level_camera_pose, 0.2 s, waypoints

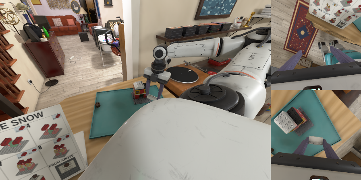R 105 412 433, -4 100 -6, 84 0 -54, 62. L -301 150 -210, 0 100 0, 50 0 87, 128. Base. Head -60 40. Camera 533, 0 65 76, 100 0 0
R526603358496600494584500446062 L425538197500600500550500587128 B500500500 E500500

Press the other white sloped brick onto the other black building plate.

R524596370496600496559500419052
